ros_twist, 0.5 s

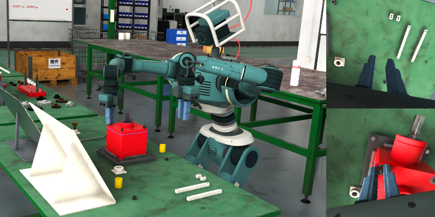R 541 -52 153, 0 0 -100, -90 -44 0, 12. L 430 307 249, 0 -1 -100, 1 100 -1, 20. Base. Camera 1423 1581 654, -56 -80 -23, -82 56 6

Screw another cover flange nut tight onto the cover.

right_twist: {linear: {x: -0.001, y: 0.000, z: 0.000}, angular: {x: 0.00, y: 0.00, z: -0.24}}
right_gripper: {position: 0.023}
left_twist: {linear: {x: 0.000, y: 0.000, z: 0.000}, angular: {x: 0.00, y: 0.00, z: 0.00}}
left_gripper: {position: 0.020}
cmd_vel: {linear: {x: 0.000, y: 0.000}, angular: {z: 0.000}}
